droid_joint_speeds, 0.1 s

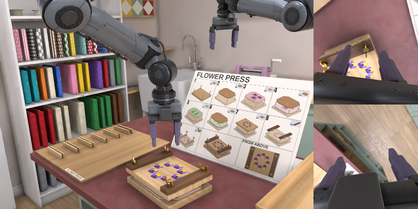R joints 43 -6 -12 68 0 -102 14, 662 -126 1199, 16 -3 -99, -2 -100 3, 94. L joints 22 57 -68 111 -61 -43 -66, 265 269 956, 0 0 -100, -20 -98 0, 59. Torso joints 772. Base. Camera -509 491 1286, 94 -24 -26, -26 -96 -4

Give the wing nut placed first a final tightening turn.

[0.00, 0.00, 0.00, 0.00, 0.00, 0.00, 0.00, 0.00, 0.18, 0.15, 0.13, 0.55, -0.66, 0.06, 0.69, 0.15, 0.000, 0.000, 0.000, 0.00]
